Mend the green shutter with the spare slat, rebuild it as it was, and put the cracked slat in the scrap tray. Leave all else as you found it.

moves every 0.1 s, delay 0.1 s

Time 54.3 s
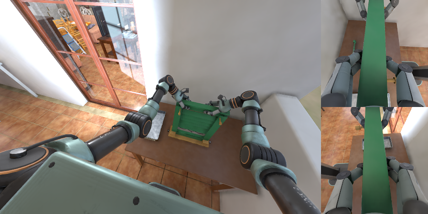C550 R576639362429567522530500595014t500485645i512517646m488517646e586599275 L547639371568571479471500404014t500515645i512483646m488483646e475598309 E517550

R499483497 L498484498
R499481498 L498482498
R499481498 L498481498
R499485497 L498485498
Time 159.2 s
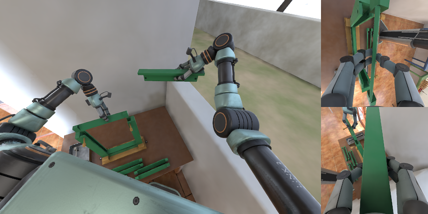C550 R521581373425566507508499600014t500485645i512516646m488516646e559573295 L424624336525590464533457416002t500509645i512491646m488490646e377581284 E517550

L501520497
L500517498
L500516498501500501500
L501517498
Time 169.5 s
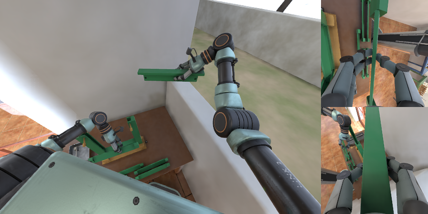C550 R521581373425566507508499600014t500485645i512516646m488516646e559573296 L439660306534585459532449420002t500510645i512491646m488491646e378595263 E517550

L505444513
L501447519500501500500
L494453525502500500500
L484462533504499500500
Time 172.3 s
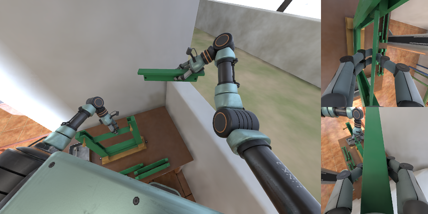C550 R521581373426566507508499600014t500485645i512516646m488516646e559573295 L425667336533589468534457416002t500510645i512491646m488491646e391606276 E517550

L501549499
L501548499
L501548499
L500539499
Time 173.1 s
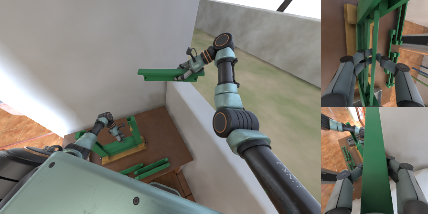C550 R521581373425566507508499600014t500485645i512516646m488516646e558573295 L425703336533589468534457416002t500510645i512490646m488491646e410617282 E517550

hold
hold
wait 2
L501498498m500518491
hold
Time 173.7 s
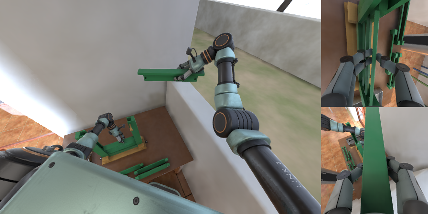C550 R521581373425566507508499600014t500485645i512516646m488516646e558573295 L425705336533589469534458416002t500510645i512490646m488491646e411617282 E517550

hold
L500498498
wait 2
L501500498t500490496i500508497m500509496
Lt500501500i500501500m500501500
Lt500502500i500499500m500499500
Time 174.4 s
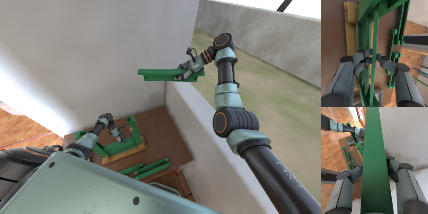C550 R521581373425566507508499600014t500485645i512516646m488516646e558573295 L425705336533589469534458416003t500510645i512490646m488490646e411617282 E517550

Lt500503500i500497500m500498500
Lt500503500i500496500m500496500
L500497499t500508500i500492500m500491500
L499490503
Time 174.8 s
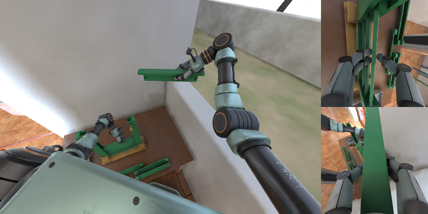C550 R521581373425566507508499600014t500485645i512516646m488516646e558573295 L425705336533589468534458416010t500514645i512487647m488487647e411617282 E517550

L497480507
L498469505
L502464497500501501500
L511473477i500499500
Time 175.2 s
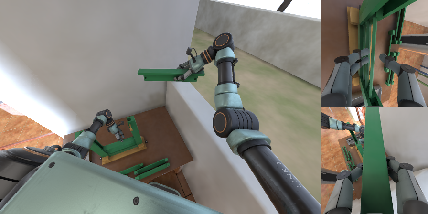C550 R521581373425566507508499600014t500485645i512516646m488516646e558573295 L424696338532589469534458416023t500520645i512481647m488480647e408616282 E517550

L519489458499502501500
L522507449498501501500t500501501
L521519451
L518531457499500499500
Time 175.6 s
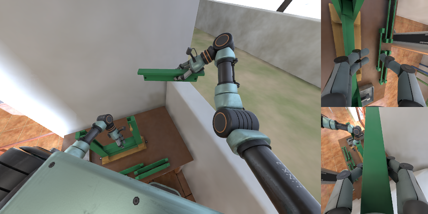C550 R521581373425566507508499600014t500485645i512516646m488516646e559573296 L431694322530590467533458416024t500521645i512480647m488480647e402617268 E517550

L514539462
L509546467500499498500
L503548472
L500550474501498499500
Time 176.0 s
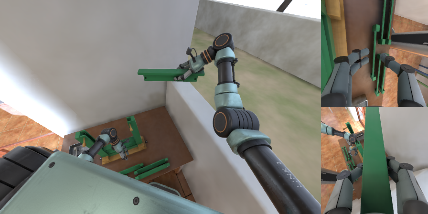C550 R521581373425566507508499600014t500485645i512516646m488516646e558573296 L436711307532589467533456416024t500521646i512480647m488480647e407621257 E517550

L500547477501498499500
L500536482501499499500
L501525487501499499500
L501512493
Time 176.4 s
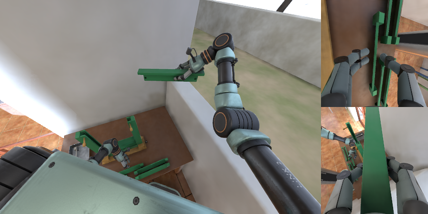C550 R521581373425566507508499600014t500485645i512516646m488516646e558573296 L436729299534588468534456417024t500521646i512480647m488480647e414625257 E517550

hold
hold
hold
L501505495
L503511491
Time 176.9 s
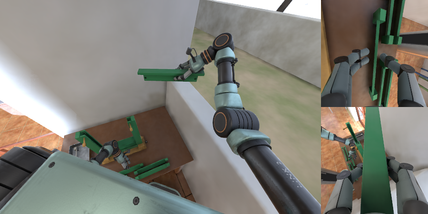C550 R521581373425566507508499600014t500485645i512516646m488516646e558573296 L436731298535588468534457417024t500521646i512480647m488480647e416625258 E517550

L505514489
L505514489
L504513491
L503510493
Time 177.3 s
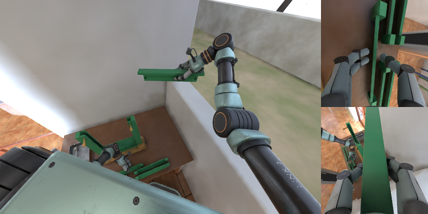C550 R521581373425566507508499600014t500485645i512516646m488516646e558573296 L437737294535588468534456417024t500521646i512480647m488480647e419626259 E517550

L502505495
hold
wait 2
Lt500494500i500505500m500506500
hold
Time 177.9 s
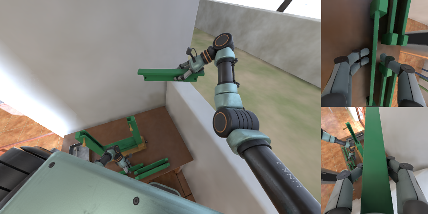C550 R521581373425566507508499600014t500485645i512516646m488516646e558573296 L438740293535588468534457417024t500521646i512480647m488480647e421627260 E517550

Lt500494500i500505500m500506500
Lt500494500i500505500m500506500
Lt500494500i500505500m500506500
Lt500494500i500505500m500506500
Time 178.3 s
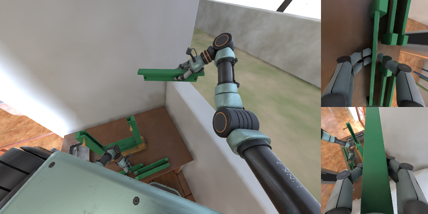C550 R521581373425566507508499600014t500485645i512516646m488516646e558573296 L438740293535588468534457417011t500514646i512485647m488486647e421627260 E517550

Lt500494500i500506500m500506500
Lt500499499i500506500m500501499
L501500499t500493497i500504498m500506497
Lt500484492i500509495m500512494
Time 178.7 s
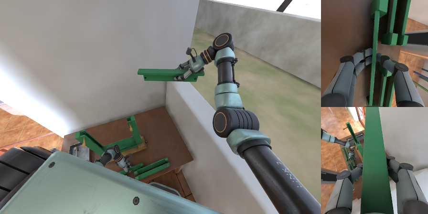C550 R521581373425566507508499600014t500485645i512516646m488516646e558573296 L438740293535588468534457417005t500511647i512489648m488489648e421627260 E517550

Lt500477487i500514492m500517492
Lt500476487i500516492m500518492
L500494499
L500484499t500478488m500518491
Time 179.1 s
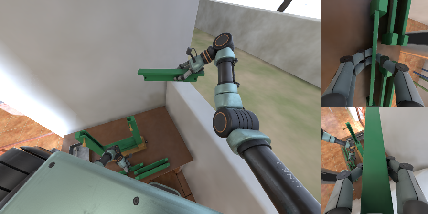C550 R521581373425566507508499600014t500485645i512516646m488516646e558573296 L438740293535588468534457417002t500509645i512490646m488490647e421627260 E517550

L500471500
L500458501m500519491
L499449504499501499500
L500445505497501499500
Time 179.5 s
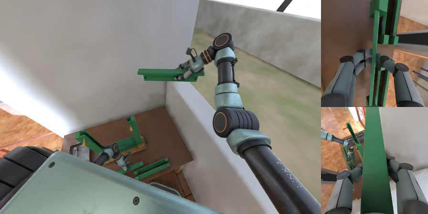C550 R521581373425566507508499600014t500485645i512516646m488516646e558573295 L438729293534589469534457417002t500509645i512490646m488490647e414625252 E517550

L500443507497500499500
L500442507497500499500
L501442506497501499500
L501441506497501499500
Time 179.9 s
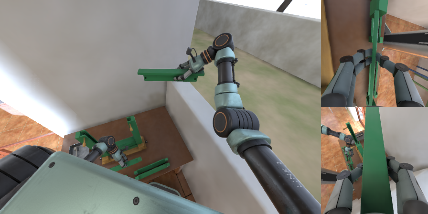C550 R521581374425566507508499600014t500485645i512516646m488516646e559573296 L438706296535587465533454418002t500509645i512490646m488490647e402618247 E517550

L501441506497501499500
L502441507496501500500
L503442508
L504443509497501500500
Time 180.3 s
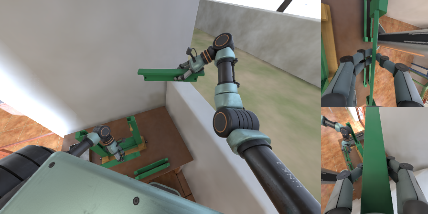C550 R521581373425566507508499600014t500485645i512516646m488516646e559573296 L438682299534586461532451419002t500509645i512490646m488490647e388608252 E517550

L505443509497501500500
L506444511497501500500
L506444513498501501500
L505443515
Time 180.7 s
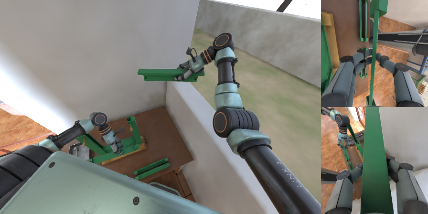C550 R521581373425566507508499600014t500485645i512516646m488516646e559573295 L440659304533584458531448421002t500509645i512490646m488490647e377593263 E517550

L502446518
L498448523
L491455529502499500500
L482464534504499500500
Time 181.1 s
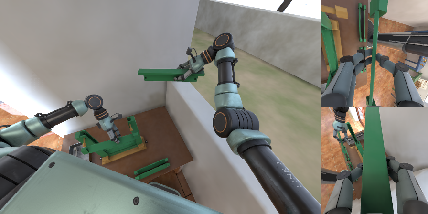C550 R521581373425566507508499600014t500485645i512516646m488516646e559573295 L441636312532584457531448421002t500509645i512490646m488490647e372577276 E517550

L474474538506498500500
L470483538506498499500
L472489533506498499500
L478494523505498499500
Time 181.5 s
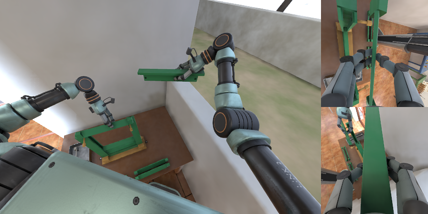C550 R521581373425566507508499600014t500485645i512516646m488516646e558573295 L431625329533587464533453418002t500509645i512490646m488490647e371568281 E517550

Rt500519492m500484494 L486496513
hold
L500498498501500501500
hold
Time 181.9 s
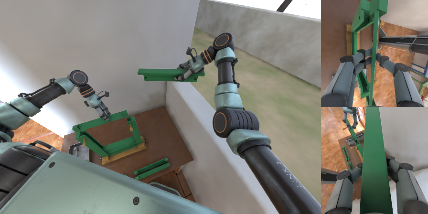C550 R521581373425566507508499600014t500485645i512516646m488516646e559573295 L425624337535588468534456417002t500509645i512490646m488490647e372569282 E517550

hold
L500508496
L500518496501500501500
L501521496
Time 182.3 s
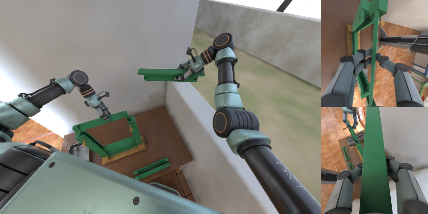C550 R521581373425566507508499600014t500485645i512516646m488516646e559573295 L425625337534589469534457416002t500509645i512490646m488490647e372570282 E517550

L501518497
L501516497
L501516497500500501500
L500522497
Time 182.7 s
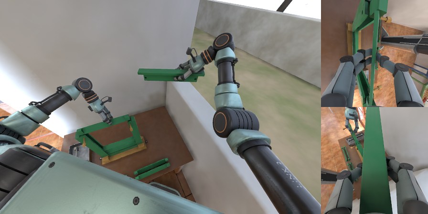C550 R521581373425566507508499600014t500485645i512516646m488516646e559573295 L425634336534589469535458416002t500509645i512490646m488490647e374578280 E517550

L500530498
L500539498
L501546498
L501549498
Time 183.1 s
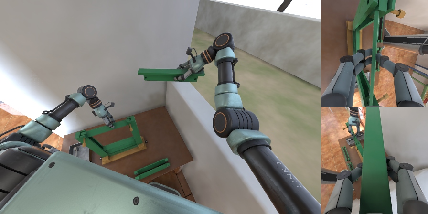C550 R521581373425566507508499600014t500485645i512516646m488516646e559573295 L425647336533589469535458416002t500509645i512490646m488490647e380591278 E517550

L501549498
L501550498
L500550499
L500550499i500517492
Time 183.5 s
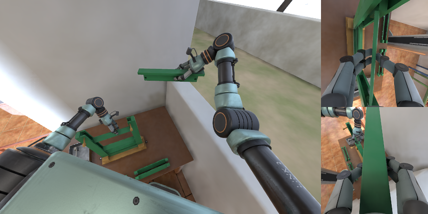C550 R521581373426566507508499600014t500485645i512516646m488516646e559573295 L425668336533589469535457416002t500509645i512490646m488490647e391605276 E517550

L501546499
L501540498
L500530499
L500519499
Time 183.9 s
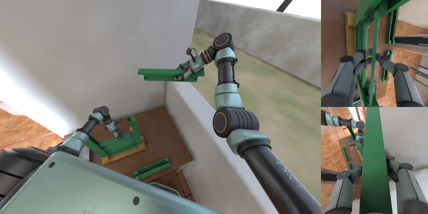C550 R521581373426566507508499600014t500485645i512516646m488516646e559573295 L425688336534589468534457416002t500509645i512490646m488490647e402614277 E517550

L501512498
L500506498
hold
hold
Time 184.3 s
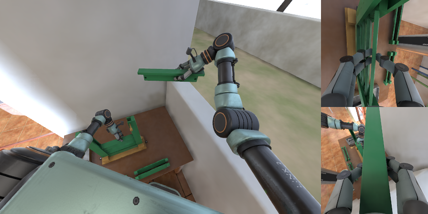C550 R521581373425566507508499600014t500485645i512516646m488516646e558573295 L425695336533589469535458416002t500509645i512490646m488490647e405616278 E517550

L501498499
Lt500484492i500513494m500514494
L501499499t500494497i500505498m500505498
Lt500501500i500499500m500499500
Lt500502500i500498500m500498500
L500499498t500503500i500497500m500497500
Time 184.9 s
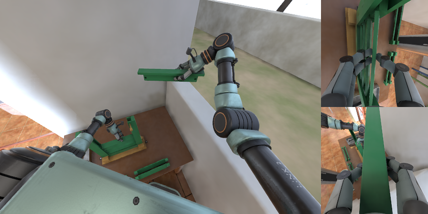C550 R521581373425566507508499600014t500485645i512516646m488516646e558573295 L425695336533589469535458416005t500511646i512489647m488489647e405616279 E517550

Lt500504500i500496500m500496500
L500498499t500510500i500491500m500492500
L499491503t500508500i500493500
L498482506
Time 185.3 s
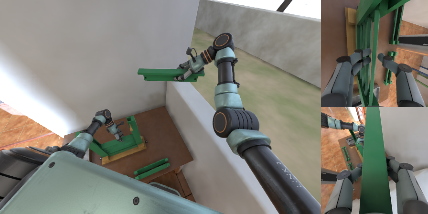C550 R521581373425566507508499600014t500485645i512516646m488516646e558573295 L425695336533589469535458416018t500518646i512483647m488483647e405616279 E517550

L499471505501500499500
L502466498
L510472479501501499500
L519485462501501498500
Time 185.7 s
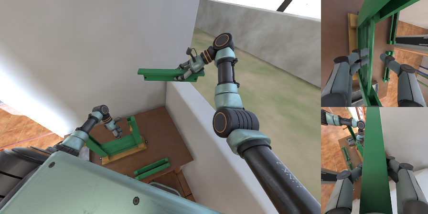C550 R521581373425566507508499600014t500485645i512516646m488516646e558573295 L425683337534589470534459416024t500521646i512480647m488480647e400613278 E517550

L524502454501500498500
L527515455501499498500
L530525462501499498500
Rt500520490m500485494 L532530470501499498500
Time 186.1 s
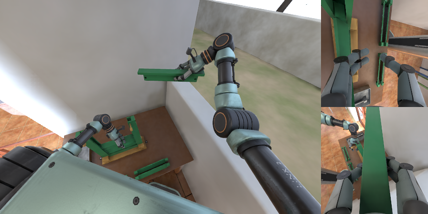C550 R521581373425566507508499600014t500485645i512516646m488516646e559573296 L435686320536589471533459415024t500521646i512480647m488480647e394612264 E517550

L535534475
L535535479500499499500
L536535482
L537536484501499500500
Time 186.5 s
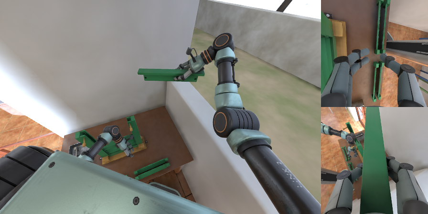C550 R521581373425566507508499600014t500485645i512516646m488516646e559573295 L449700310538588472534459415024t500521646i512480647m488480647e406621254 E517550

L538535488
L541535490
L541533494499500501500
L542532497499500502500
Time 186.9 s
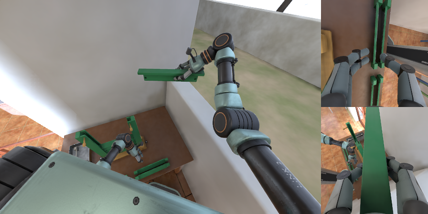C550 R521581373425566507508499600014t500485645i512516646m488516646e558573296 L465716306538588473534459415024t500521646i512480647m488480647e424628252 E517550

L543531501499501502500
L540527504498501502500
L532520504498501502500
L521513503
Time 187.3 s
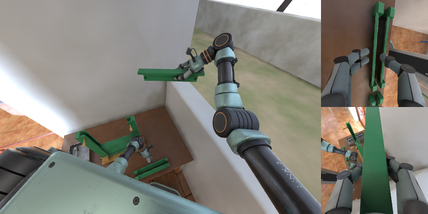C550 R521581373425566507508499600014t500485645i512516646m488516646e558573296 L482728307535588469534457416024t500521646i512480647m488480647e442630260 E517550

L510507500
L503501499500500500500
hold
hold
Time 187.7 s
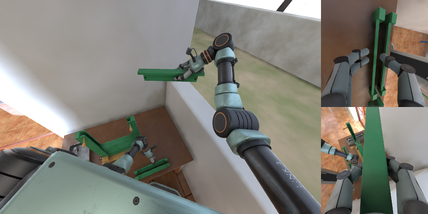C550 R521581373425566507508499600014t500485645i512516646m488516646e558573295 L486731307535588468534457416024t500521646i512480647m488480647e447630265 E517550

hold
hold
L500500500
L499500500
hold
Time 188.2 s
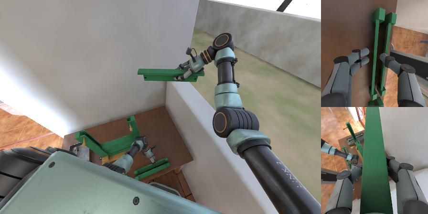C550 R521581373425566507508499600014t500485645i512516646m488516646e558573295 L486731307535588468534457417024t500521646i512480647m488480647e448630266 E517550

hold
hold
L502505495
L503512492
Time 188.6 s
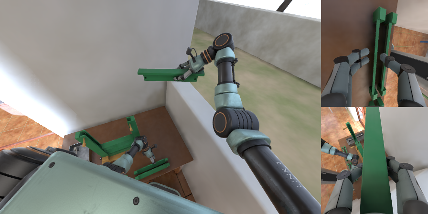C550 R521581373425566507508499600014t500485645i512516646m488516646e558573296 L486731308535588469534457417024t500521646i512480647m488480647e448630266 E517550

L504515490
L504514491
L504512492
L502510494
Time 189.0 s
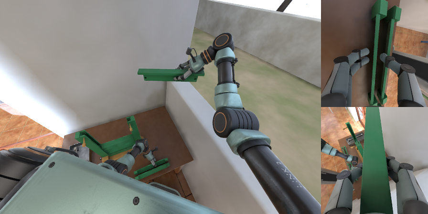C550 R521581373425566507508499600014t500485645i512516646m488516646e558573295 L487738304535588468534457417024t500521646i512480647m488480647e450629269 E517550

L501505496
hold
hold
hold
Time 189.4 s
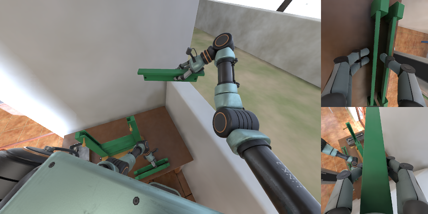C550 R521581373425566507508499600014t500485645i512516646m488516646e558573295 L488740303535588469534457417024t500521646i512480647m488480647e451628271 E517550

hold
Lt500495500i500504500m500505500
L500499499t500494500i500505500m500506500
Lt500494500i500505500m500506500
Lt500494500i500505500m500506500
Lt500494500i500505500m500506500
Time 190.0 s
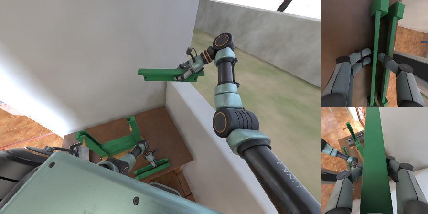C550 R521581373425566507508499600014t500485645i512516646m488516646e558573295 L488740303535588468534457417015t500516646i512484647m488485647e451628271 E517550

Lt500494500i500505500m500506500
Lt500494500i500505500m500507500
Lt500499499i500505500m500502499
Lt500494497i500504498m500506497
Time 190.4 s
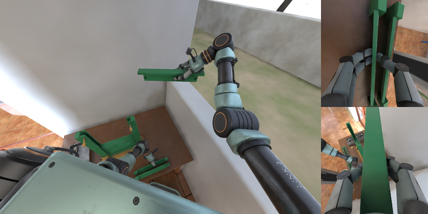C550 R521581373425566507508499600014t500485645i512516646m488516646e558573296 L488740303535588469534457417005t500512647i512489647m488490648e451628271 E517550

Lt500485492i500509495m500512494
Lt500477488i500514493m500517492
Lt500477487i500516492m500518491
L500497499t500478488
L500489499
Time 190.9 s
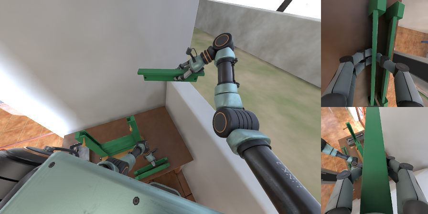C550 R521581373425566507508499600014t500485645i512516646m488516646e558573295 L488740303535588468534457417002t500510645i512490646m488491647e451628271 E517550

L498479498
L491469495500499499500
L482463493500498498500
L473460490500498496500
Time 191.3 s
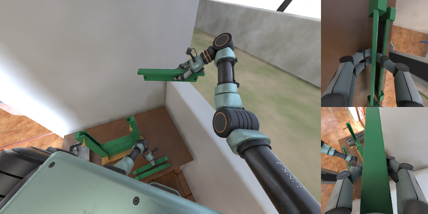C550 R521581373425566507508499600014t500485645i512516646m488516646e558573295 L486733302535588469534457417002t500509645i512490646m488491647e447630261 E517550

L467458488500498495500
L464456488500498495500
L466453490500498495500
L470450493
